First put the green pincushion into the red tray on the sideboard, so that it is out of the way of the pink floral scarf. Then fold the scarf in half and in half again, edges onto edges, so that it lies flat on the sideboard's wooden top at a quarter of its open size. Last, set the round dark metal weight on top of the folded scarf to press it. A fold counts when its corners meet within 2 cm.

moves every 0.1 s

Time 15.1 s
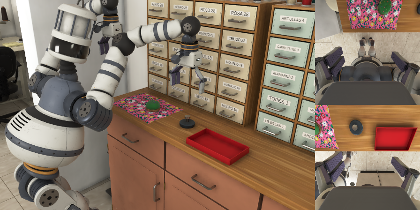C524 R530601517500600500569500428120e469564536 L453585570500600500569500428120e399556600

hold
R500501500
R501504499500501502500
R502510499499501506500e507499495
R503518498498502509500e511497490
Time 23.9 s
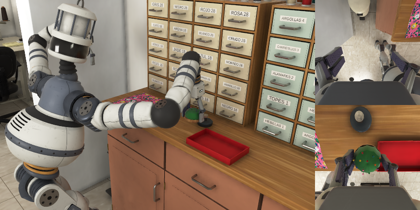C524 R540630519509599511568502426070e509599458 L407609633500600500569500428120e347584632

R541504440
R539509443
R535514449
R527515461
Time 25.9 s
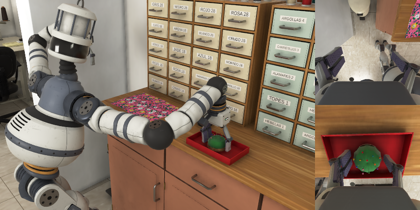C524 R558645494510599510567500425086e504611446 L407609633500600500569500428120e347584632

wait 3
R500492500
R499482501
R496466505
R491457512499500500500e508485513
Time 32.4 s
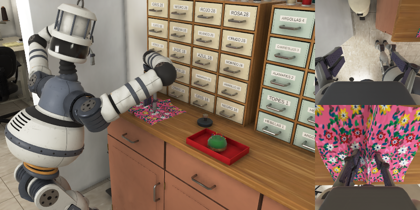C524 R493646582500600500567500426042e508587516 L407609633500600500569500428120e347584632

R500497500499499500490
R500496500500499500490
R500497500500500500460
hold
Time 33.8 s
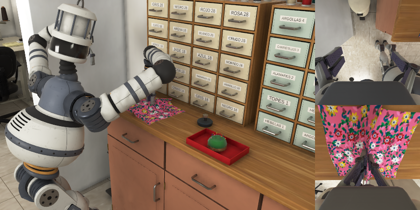C524 R494639581500600500567500426002e508584515 L407609633500600500569500428120e347584632

R510473489500500500500
R511475487e501495488
R511475487
R510475489
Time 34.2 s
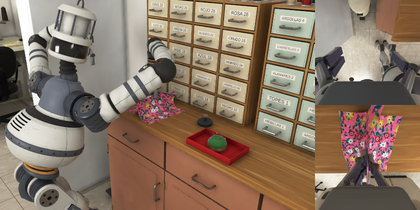C524 R498629576500600500567500426002e508581510 L407609633500600500569500428120e347584632

R505472494
R499473501
R492475509
R487480516
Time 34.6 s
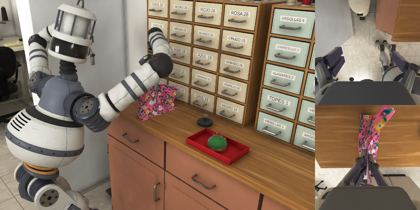C524 R498619577500600500567500426002e505577510 L407609633500600500569500428120e347584632

R482486520
R481493522e488497523
R480498523e489500523
R480502523
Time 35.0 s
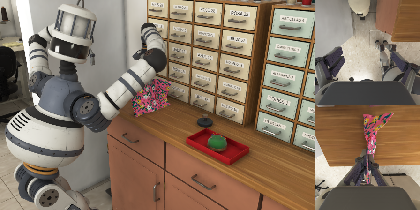C524 R490616585500600499567499426002e499575519 L407609633500600500569500428120e347584632

R480503523
R480504523
R480504523
R480506523
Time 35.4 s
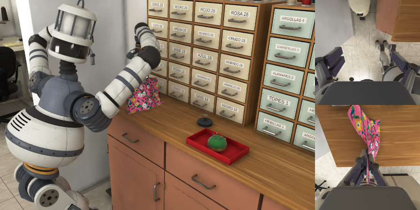C524 R482618594500600499567499426002e494574528 L407609633500600500569500428120e347584632

R480509522
R482513521e490508520
R483516520
R484518519
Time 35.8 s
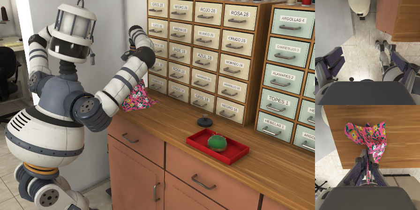C524 R475623602500600499567499426002e489577536 L407609633500600500569500428120e347584632

R484520518
R485521516
R486522516
R487523516
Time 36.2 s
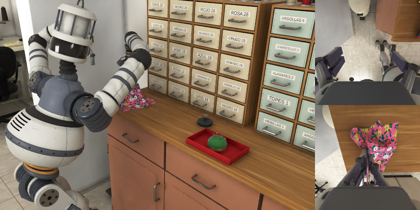C524 R469631608500600499567500426002e485580542 L407609633500600500569500428120e347584632

R486523516
R486523516
R486522516e491516515
R487521516
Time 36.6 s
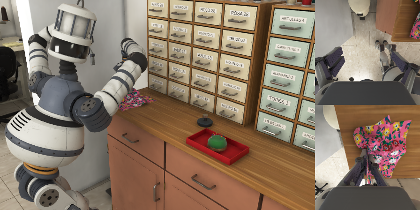C524 R464640614500600499567500426002e480585548 L407609633500600500569500428120e347584632

R488519514
R490515512501500500534
R493509507
hold
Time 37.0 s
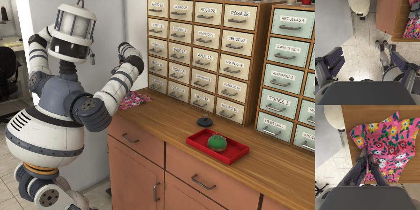C524 R460645618500600500567500426002e476590552 L407609633500600500569500428120e347584632

hold
hold
hold
hold
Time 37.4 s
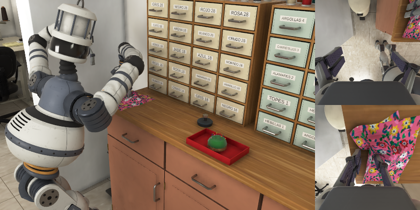C524 R460645618500600500567500426036e477590552 L407609633500600500569500428120e347584632

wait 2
R499492502
R498484504
R497476504500497499500
R498476502500492499509
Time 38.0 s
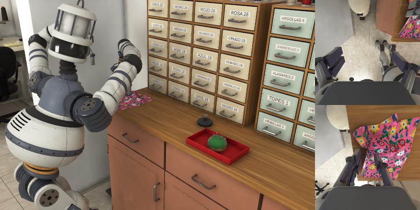C524 R460640619500600500568500427036e474588553 L407609633500600500569500428120e347584632

R502481498500482500500
R505490495499473500516
R508496492500466500500
R509498490500464500518e517500492
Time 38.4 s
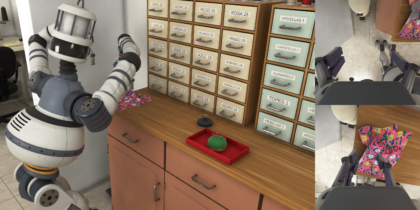C524 R461635618500600500587500451052e474586552 L407609633500600500569500428120e347584632

R510498489500463500500e518501492
R510498489499463500507e516503492
R509498489499463500500
R509498489500463500507
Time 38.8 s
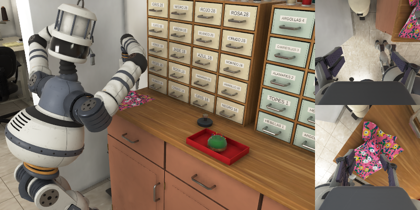C524 R465634613500600500600500499067e481586548 L407609633500600500569500428120e347584632

R509498489500463500500
R510498489500463500506
R510498489499465500500
R509498490499468500500e512504492
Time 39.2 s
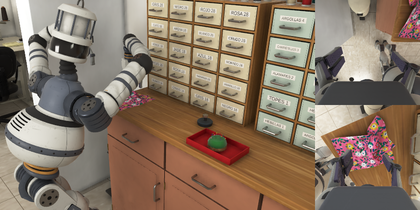C524 R469633609500600500589500546081e486586545 L407609633500600500569500428120e347584632

R506498493499475500500
R504499495500483500500
R502500498500492500500
R501500499500498500503
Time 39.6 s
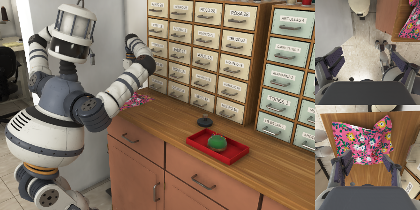C524 R470633607500600500574500567081e489587543 L407609633500600500569500428120e347584632

hold
hold
hold
hold
hold
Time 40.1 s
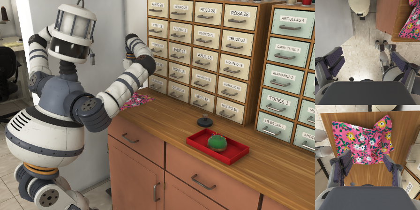C524 R471632607500600500574500567084e489587543 L407609633500600500569500428120e347584632

R498502507501500501495 L500500500500500500470
R495503516503500502486 L500500500500500500460
R491506530505500505500 L500500500500500500460
R489508539507500506482 L500500500500500500460
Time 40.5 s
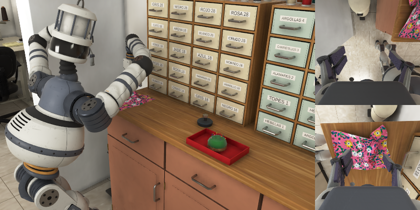C524 R468634614496600504574501567075e486588546 L407609633500600500569500428100e347584632

R489508536506500506500 L500500500500500500460
R492505526505500504500 L500501500500500500460
R496502514 L500500500500500500460
R499501506 L500500500500500500460
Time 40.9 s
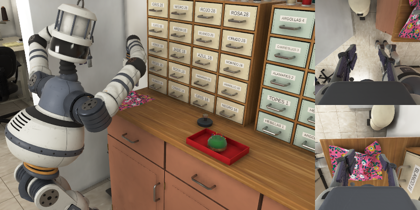C524 R465636623491599509574501567066e478592552 L407609633500600500569500428048e347584632

R500500502501500500500 L500500500500500500469
hold
R500500500
hold
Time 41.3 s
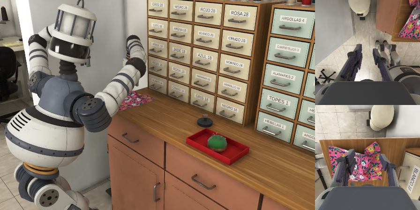C524 R465636624491599510574501567066e478592552 L407609633500600500569500428030e347584632

hold
R504500499502498497493
R510500498504496494474
R521500497507493488500e520496486
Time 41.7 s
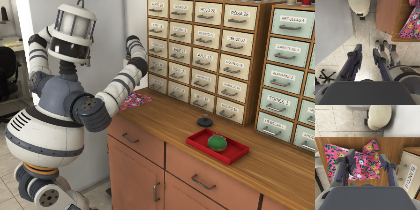C524 R468636623495599513572494569062e480591551 L407609633500600500569500428030e347584632

R530501496509491483460
R538501495512488479462
R541501494513487476471
R535502494512488478500
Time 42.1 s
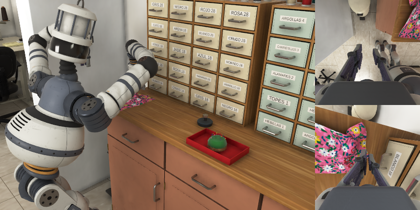C524 R482636622520593530555464576000e491588542 L407609633500600500569500428030e347584632

R526506497509491482500
R518512499505494490500
R513517501e509509496
R508517502e506511500
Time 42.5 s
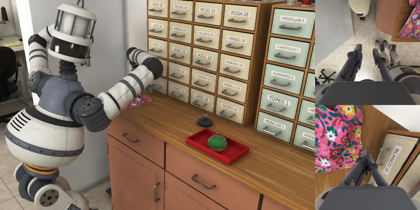C524 R489641621528588538544453577000e496588537 L407609633500600500569500428030e347584632

R505516502e504510501
R502510501
hold
hold
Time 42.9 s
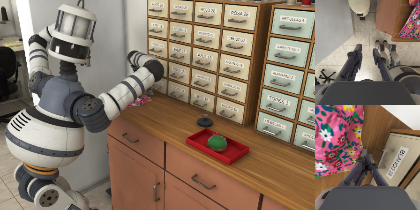C524 R490644622528588537544453577000e497590537 L407609633500600500569500428030e347584632

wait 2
R499502500
R498503499501501500500
R497505498
R498505498
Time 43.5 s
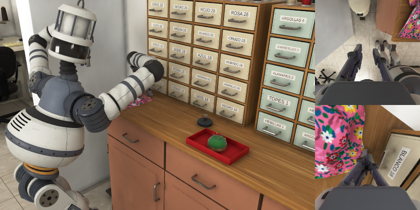C524 R489645622529588538545453576000e497590537 L407609633500600500569500428030e347584632

R500504500
R500504500
R500503500
R500503500
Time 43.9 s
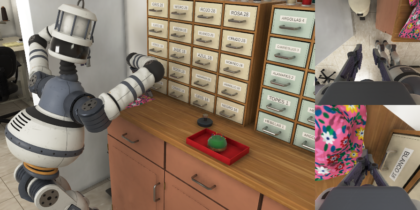C524 R489647621529588538545452576000e497591537 L407609633500600500569500428030e347584632

R500500500
hold
hold
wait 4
R501501500499500500500
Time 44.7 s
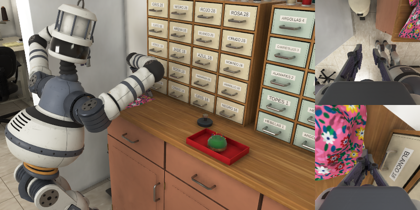C524 R489646621529588538545453576000e497590537 L407609633500600500569500428030e347584632

R503502499499501499500
R507503497499504499500
R511502494500507500500
R513502492500509500500
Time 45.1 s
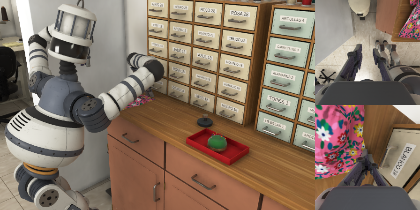C524 R492647620531588536549453573000e497590537 L407609633500600500569500428030e347584632

R513501491500510500500
R512501491499511500500
R512501490499511500500
R512501490499510500500
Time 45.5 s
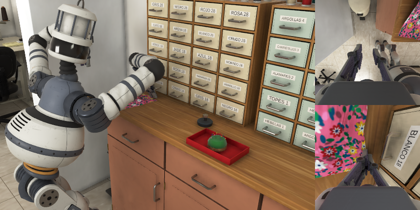C524 R496647617535588531558453566000e498589536 L407609633500600500569500428030e347584632

R512500489500509500500
R511500489500509500500
R509500491500508500500
R504500495499505500500
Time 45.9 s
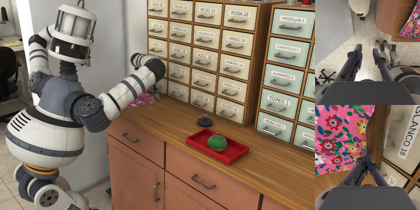C524 R500646613538588527565453559000e499588534 L407609633500600500569500428030e347584632

hold
hold
R500495497500501499500
R501490491500503499500
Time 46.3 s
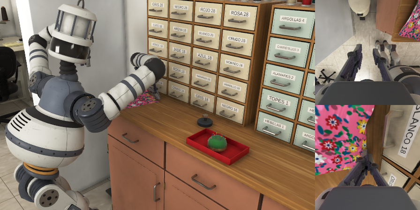C524 R500645612539588526566453559000e498587534 L407609633500600500569500428030e347584632

R502490476500507500500
R503496463500511500500e511491477
R503503465500511500500
R502508478500507500500
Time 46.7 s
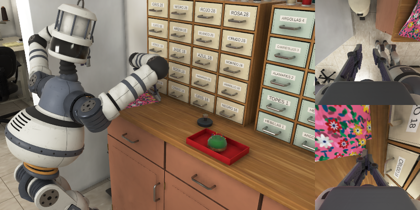C524 R501644601543588522572452550000e501584527 L407609633500600500569500428030e347584632

R501508491
hold
hold
hold
hold
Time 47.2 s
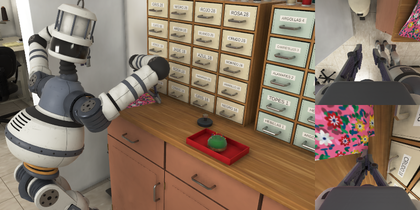C524 R501646599543588521573453549000e502584526 L407609633500600500569500428030e347584632

hold
R500502500500501501500
R500503500
R500504500
hold
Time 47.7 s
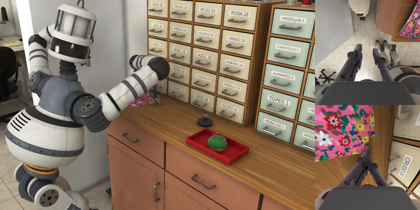C524 R501646599542588521574453548000e502585526 L407609633500600500569500428030e347584632

R500500500
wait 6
R500501500500499500500
hold
R501502504500497499500
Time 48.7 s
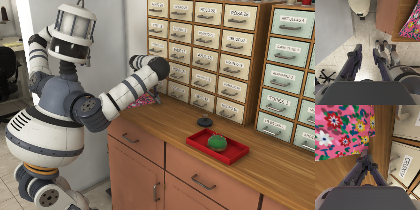C524 R501646599542588521573453549000e502584526 L407609633500600500569500428030e347584632

R501502508500496500500
R501501511500495500500
R501501512500495500500
R500500513500495500500
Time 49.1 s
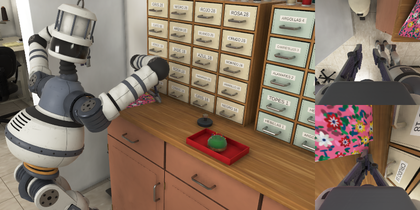C524 R501646603541588524570453554000e502585527 L407609633500600500569500428030e347584632

R499499513500494500500
R498499514500494500500
R498499513500493500500
R498499510500495500500
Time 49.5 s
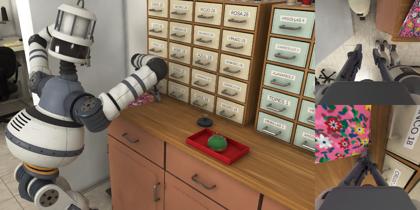C524 R501646608538588527566454560000e501586530 L407609633500600500569500428030e347584632

hold
R500500501
hold
hold
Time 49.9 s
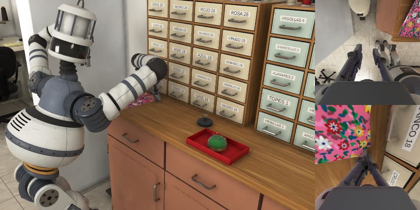C524 R501646609538588527565453560000e501586530 L407609633500600500569500428030e347584632

R500498497500501499500
R501496494500502499500
R501499492500502499500
R501503493500502499500
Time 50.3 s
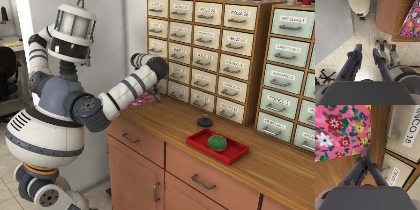C524 R501646607540588527566453559000e501585529 L407609633500600500569500428030e347584632

R501504495
hold
R500500499499501500500
R500500500
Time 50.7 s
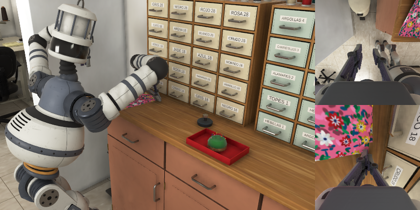C524 R501646606541588526566452558000e501585529 L407609633500600500569500428030e347584632

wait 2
R500501500
R500502500
R501503501500500501500
hold
R500502502500499501500
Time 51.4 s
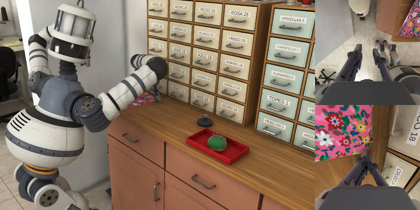C524 R501646606540588525567453558000e501585529 L407609633500600500569500428030e347584632

R499502505499497500500
R498502508499496500500
R497501510500496500500
R496501511500496500500
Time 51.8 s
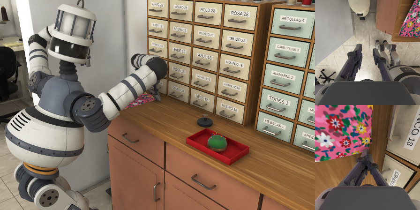C524 R500646608539588527564453561000e500586530 L407609633500600500569500428030e347584632

R496501511500496499500
R496501510500496499500
R497501509500496500500
R497501507
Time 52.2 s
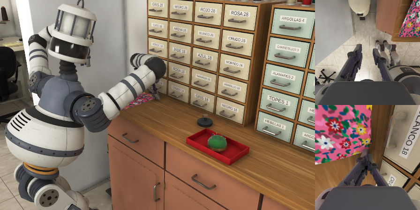C524 R499646612538588529561453564000e499586532 L407609633500600500569500428030e347584632

hold
hold
hold
R498494500
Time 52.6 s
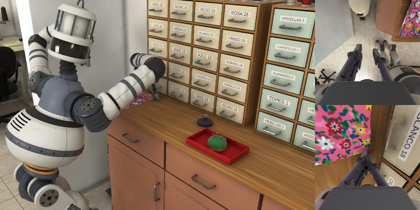C524 R498646613537588529560453565000e498586533 L407609633500600500569500428030e347584632

R494485500
R482475501
R470471502501503501510
R470478505502512506509e483491512
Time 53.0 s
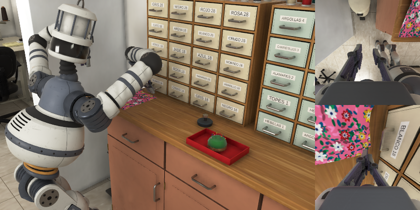C524 R491637613537588529562453563000e495582534 L407609633500600500569500428030e347584632

R478488508503523512514e485500516
R486498512504529516500e487507519
R487500515505531516521e485508520
R487501516505531516500
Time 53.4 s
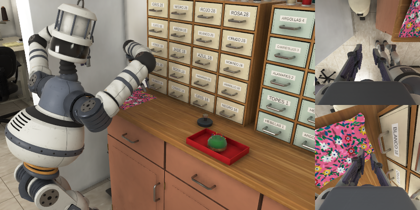C524 R484636618528594521589466532022e489583540 L407609633500600500569500428030e347584632

R487501517505531516512
R487500517505530516500
R487501517506530516507
R486501517506531515500
